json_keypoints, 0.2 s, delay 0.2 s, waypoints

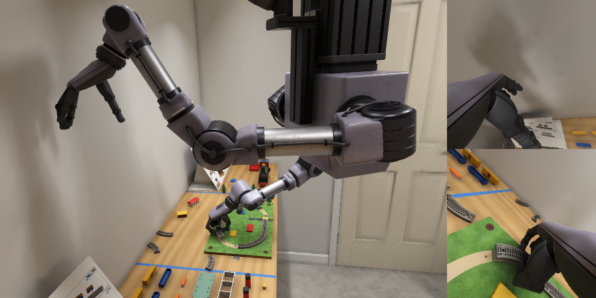R 277 -375 884, 1 -4 -100, 96 -28 2, 10, tips 15 28 107, 22 62 110, 5 45 64, -12 42 57, -28 39 52. L 623 -33 1485, 0 0 -100, -100 0 0, 96, tips 15 12 123, 26 -105 124, 5 -106 125, -16 -106 122, -40 -102 103. Base. Camera 481 676 1606, -22 -93 -30, -97 24 -5
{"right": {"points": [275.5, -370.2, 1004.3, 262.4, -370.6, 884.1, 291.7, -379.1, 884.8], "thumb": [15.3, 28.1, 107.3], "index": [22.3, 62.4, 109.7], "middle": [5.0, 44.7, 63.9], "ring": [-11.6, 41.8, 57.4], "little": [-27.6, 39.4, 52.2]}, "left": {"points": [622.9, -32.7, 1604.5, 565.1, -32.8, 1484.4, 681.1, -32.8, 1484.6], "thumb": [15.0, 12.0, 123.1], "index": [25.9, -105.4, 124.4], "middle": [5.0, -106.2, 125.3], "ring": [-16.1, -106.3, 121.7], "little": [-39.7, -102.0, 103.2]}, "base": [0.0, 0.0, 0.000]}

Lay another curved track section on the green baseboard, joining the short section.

{"right": {"points": [274.8, -370.6, 1000.1, 266.8, -373.0, 880.0, 286.0, -378.6, 880.5], "thumb": [16.1, 31.2, 106.0], "index": [21.4, 59.0, 107.7], "ring": [-11.4, 41.0, 58.1], "little": [-27.2, 38.7, 52.9]}, "left": {"points": [622.8, -32.7, 1604.1, 565.1, -32.8, 1484.0, 681.1, -32.8, 1484.2]}}
